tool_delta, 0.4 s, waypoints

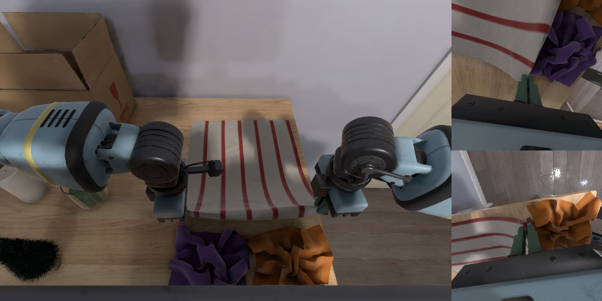R 215 466 212, 1 100 0, 4 0 -100, 7. L -98 467 203, 1 100 1, 4 1 -100, 2. Base. Head 0 52. Camera 1343, 0 78 62, 100 0 0

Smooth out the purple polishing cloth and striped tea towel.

R499514462500500500499 L500514462500500500498 B500500500
